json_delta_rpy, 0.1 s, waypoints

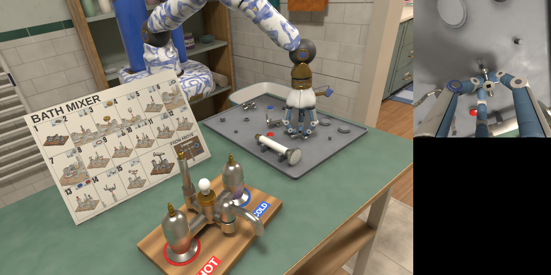R 584 207 22, 6 -4 -100, 55 -83 7, 14, tips 0 -5 145, 18 10 146, -17 9 145. Base. Camera 1071 -425 498, -74 42 -52, 56 82 -13

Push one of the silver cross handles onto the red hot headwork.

{"arm": {"position": {"x": 0.2, "y": 0.2, "z": 1.0}, "rotation": {"roll": 0.4, "pitch": -0.4, "yaw": -0.6}, "grip": 0.00, "thumb": {"thumb_x": 0.0, "thumb_y": 8.6, "thumb_z": -4.6}, "index": {"index_x": -13.8, "index_y": -7.6, "index_z": -6.5}, "middle": {"middle_x": 12.8, "middle_y": -6.3, "middle_z": -6.0}}}
